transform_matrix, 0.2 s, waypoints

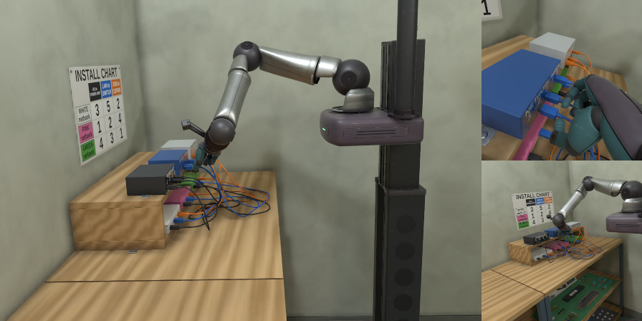R 575 17 149, 48 -20 -85, -1 -98 22, 9, tips 18 30 106, 18 64 108, 6 43 74, -10 40 66, -21 40 59. Base. Camera 341 1432 496, 5 -97 -22, -100 -4 -5
matrix: 0.875 -0.008 0.484 0.575 0.099 -0.976 -0.196 0.017 0.474 0.219 -0.853 0.149; gripper: 0.009; thumb: 0.018 0.030 0.106; index: 0.018 0.064 0.108; middle: 0.006 0.043 0.074; ring: -0.010 0.040 0.066; little: -0.021 0.040 0.059
base: 0.000 0.000 0.000

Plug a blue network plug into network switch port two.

matrix: 0.878 -0.038 0.477 0.575 0.073 -0.975 -0.211 0.018 0.473 0.220 -0.853 0.147; gripper: 0.002; thumb: 0.018 0.035 0.106; index: 0.019 0.059 0.108; little: -0.021 0.039 0.059
